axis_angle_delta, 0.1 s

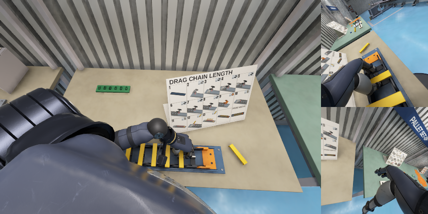R 441 -440 370, 0 0 -100, 100 0 0, 96, tips 15 -12 123, 21 106 124, 4 106 125, -13 107 122, -28 104 102. L 268 30 55, -15 -10 -98, -53 85 -1, 15, tips 15 -31 125, 24 -61 125, 6 -61 125, -10 -42 56, -22 -42 51. Base. Camera 107 37 699, 43 28 -86, 55 -84 0

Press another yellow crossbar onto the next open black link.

right position: 0.0 0.0 0.0; thumb: 0.0 0.0 0.0
left position: 0.0 0.0 -0.3; rotation: 0.88 0.48 0.06 0.1; gripper: 0.0; thumb: 0.2 -1.8 -0.6; index: -0.2 1.0 -0.3; middle: 0.0 0.8 -0.3; ring: 0.0 0.0 0.0; little: 0.1 0.0 0.0
base: 0.0 0.0 0.0
